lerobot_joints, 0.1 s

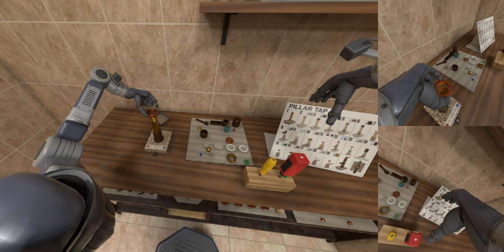R joints 47 96 -45 87 69 -105 31, 532 -260 388, 0 0 -100, 100 0 0, 96, tips 15 -12 123, 21 106 124, 4 106 125, -13 107 122, -28 104 102. L joints 63 75 -55 62 104 -92 -14, 523 352 239, -23 -53 -82, -92 39 0, 31, tips 15 -15 124, 15 -77 125, 6 -45 62, -10 -42 56, -22 -42 51. Torso joints 550. Base. Head 18 44. Camera 112 26 615, 68 22 -70, 31 -95 0
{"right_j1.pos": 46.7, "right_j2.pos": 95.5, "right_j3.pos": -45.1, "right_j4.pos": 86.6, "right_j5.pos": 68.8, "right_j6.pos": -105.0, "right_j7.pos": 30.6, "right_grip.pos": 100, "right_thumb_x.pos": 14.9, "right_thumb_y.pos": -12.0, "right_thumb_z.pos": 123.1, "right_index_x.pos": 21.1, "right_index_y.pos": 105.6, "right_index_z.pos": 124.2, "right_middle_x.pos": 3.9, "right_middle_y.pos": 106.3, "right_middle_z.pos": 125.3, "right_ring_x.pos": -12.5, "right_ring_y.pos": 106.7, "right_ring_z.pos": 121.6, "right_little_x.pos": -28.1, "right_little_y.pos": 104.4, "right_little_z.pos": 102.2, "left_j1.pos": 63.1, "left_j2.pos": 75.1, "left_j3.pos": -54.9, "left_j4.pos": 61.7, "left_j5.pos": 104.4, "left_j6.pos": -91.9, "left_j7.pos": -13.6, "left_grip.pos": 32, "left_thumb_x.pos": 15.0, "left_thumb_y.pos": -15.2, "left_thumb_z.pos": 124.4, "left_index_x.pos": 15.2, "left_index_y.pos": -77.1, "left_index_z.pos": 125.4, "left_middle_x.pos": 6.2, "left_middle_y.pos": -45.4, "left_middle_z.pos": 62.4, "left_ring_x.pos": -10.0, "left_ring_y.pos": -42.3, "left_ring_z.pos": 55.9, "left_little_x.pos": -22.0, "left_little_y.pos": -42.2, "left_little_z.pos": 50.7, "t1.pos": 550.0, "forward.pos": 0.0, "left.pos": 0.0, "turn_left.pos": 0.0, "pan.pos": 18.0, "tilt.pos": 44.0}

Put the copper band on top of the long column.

{"right_j1.pos": 46.7, "right_j2.pos": 95.5, "right_j3.pos": -45.1, "right_j4.pos": 86.7, "right_j5.pos": 68.8, "right_j6.pos": -105.0, "right_j7.pos": 30.6, "right_grip.pos": 100, "right_thumb_x.pos": 14.9, "right_thumb_y.pos": -12.0, "right_thumb_z.pos": 123.1, "right_index_x.pos": 21.1, "right_index_y.pos": 105.6, "right_index_z.pos": 124.3, "right_middle_x.pos": 3.9, "right_middle_y.pos": 106.3, "right_middle_z.pos": 125.3, "right_ring_x.pos": -12.6, "right_ring_y.pos": 106.7, "right_ring_z.pos": 121.6, "right_little_x.pos": -28.1, "right_little_y.pos": 104.3, "right_little_z.pos": 102.2, "left_j1.pos": 62.9, "left_j2.pos": 74.6, "left_j3.pos": -55.3, "left_j4.pos": 61.6, "left_j5.pos": 103.9, "left_j6.pos": -91.8, "left_j7.pos": -13.6, "left_grip.pos": 16, "left_thumb_x.pos": 16.5, "left_thumb_y.pos": -33.5, "left_thumb_z.pos": 121.4, "left_index_x.pos": 16.4, "left_index_y.pos": -58.3, "left_index_z.pos": 121.5, "left_middle_x.pos": 6.3, "left_middle_y.pos": -45.4, "left_middle_z.pos": 62.4, "left_ring_x.pos": -10.5, "left_ring_y.pos": -41.9, "left_ring_z.pos": 56.6, "left_little_x.pos": -21.6, "left_little_y.pos": -42.3, "left_little_z.pos": 50.6, "t1.pos": 550.0, "forward.pos": -0.1, "left.pos": -0.1, "turn_left.pos": 0.0, "pan.pos": 18.0, "tilt.pos": 44.0}
